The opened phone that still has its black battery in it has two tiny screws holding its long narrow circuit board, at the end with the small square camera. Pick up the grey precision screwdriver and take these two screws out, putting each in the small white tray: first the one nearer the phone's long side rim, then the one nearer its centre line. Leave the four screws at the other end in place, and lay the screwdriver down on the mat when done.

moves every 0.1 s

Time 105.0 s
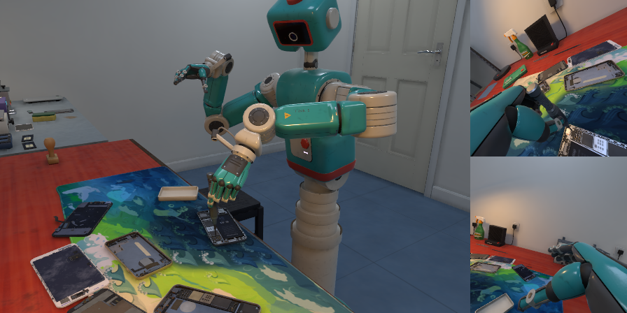C518 R472529484496560420414457472063t510492581i514569582m503570583r492570580l481569568e485564539 L490569392466593510539505592005t511480581i511460583m504470543r494472537l486473535e564534409

L501499500500537500500
L501499500500537500500
L500500499500536500500
L499499499500536500500
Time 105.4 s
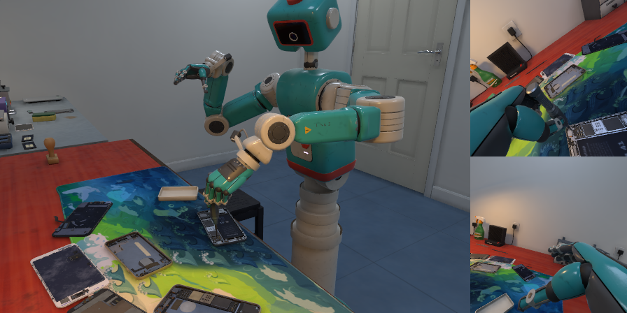C518 R472529484496560420414457472063t510492581i514569582m503570583r492570580l481569568e485564539 L490569392476593526580504560005t511480581i511460583m504470543r494472537l486473535e565536409

L500500501500537500500
L500500503500534500500
L500499503500520501500t500491498
L501499503500507501500
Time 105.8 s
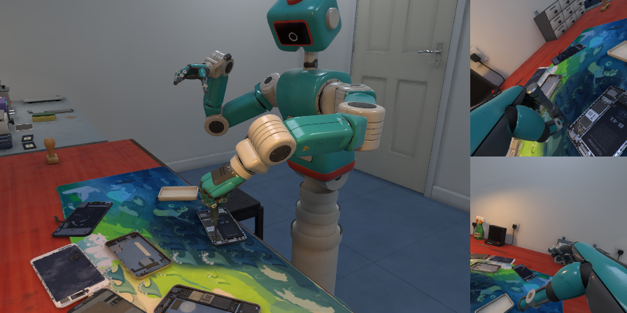C518 R472529484496560420414457472063t510492581i514569582m503570583r492570580l481569568e485564539 L490569392489593535598504521005t511481581i511460583m504470543r494472537l486473535e557539410

L502499502
hold
hold
L500501502501500499500
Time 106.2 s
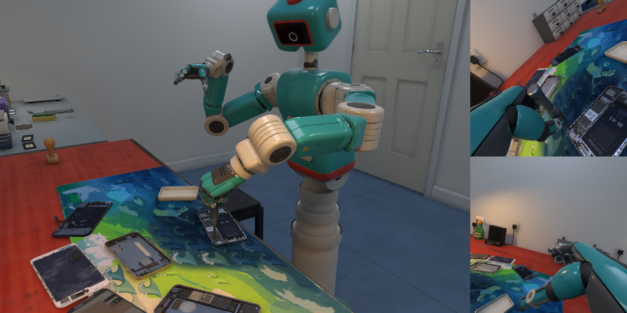C518 R472529484496560420414457472063t510492581i514569582m503570583r492570580l481569568e485564539 L490569392489593535598505520005t510481582i511460583m504470543r494472537l486473535e557539410

L500501502503501499500
L500501502
hold
hold
